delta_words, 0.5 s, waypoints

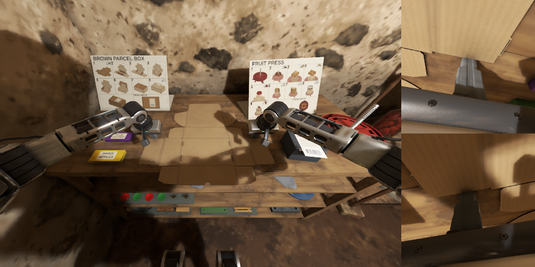R 257 468 450, 0 93 36, -100 1 0, 0. L -224 468 448, 0 93 36, -100 0 -1, 0. Base. Head 0 45. Camera 1282, 0 71 71, 100 0 0

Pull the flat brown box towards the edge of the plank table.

R left 40 up 20 near 60 tipnear 3 open 33 L left 25 up 20 near 50 tipnear 3 tipright 3 B500500500
